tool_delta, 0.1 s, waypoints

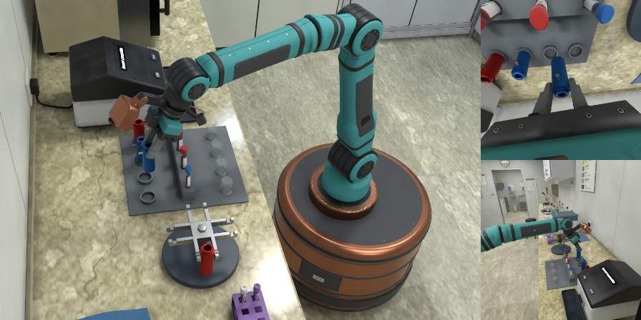R -151 1086 1123, -42 89 -17, 39 1 -92, 31. Camera 1225, 5 70 71, 100 -8 0

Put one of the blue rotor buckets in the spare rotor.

R501565443482500464490
